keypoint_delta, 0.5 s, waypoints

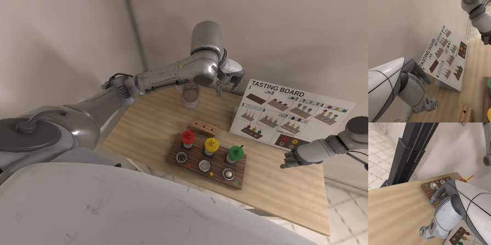R 437 593 161, 0 100 0, -99 0 -16, 40, tips 12 12 134, 16 90 136, 7 47 80, -11 44 71. L 162 414 395, 0 100 0, -91 0 -42, 25, tips 14 -22 134, 16 -80 136, 7 -47 80, -11 -44 72. Base. Head 21 58. Camera 726, 0 85 52, 100 0 0

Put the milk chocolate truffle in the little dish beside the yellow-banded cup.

R499500500496499499505499500t500500500i500500500m500500499r500500500 L370556634514501490485501514t500500500i500500500m500500500r500500500 B500500500 E499499
